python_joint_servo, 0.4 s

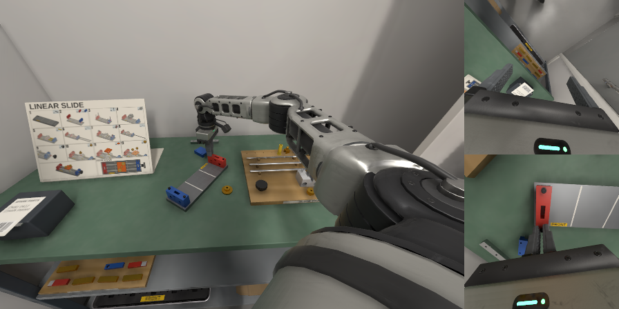R joints 89 43 -96 57 -87 83 162, 565 -360 62, 0 0 -100, -54 84 0, 7. L joints -35 134 52 96 125 -93 38, 420 261 301, 0 0 -100, 0 100 0, 110. Torso joints 436. Base. Head -43 36. Camera 104 -60 445, 59 -55 -59, -68 -73 0
right.servo_j([1.548, 0.746, -1.678, 0.991, -1.517, 1.456, 2.819])
right.gripper.move(0.007)
left.servo_j([-0.610, 2.335, 0.912, 1.671, 2.186, -1.631, 0.668])
left.gripper.move(0.110)
torso.move(0.436)
base.move(0.000, 0.000, 0.000)
head.move(-0.749, 0.628)

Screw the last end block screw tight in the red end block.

right.servo_j([1.551, 0.742, -1.678, 0.985, -1.516, 1.459, 2.816])
right.gripper.move(0.022)
left.servo_j([-0.610, 2.336, 0.912, 1.671, 2.186, -1.630, 0.668])
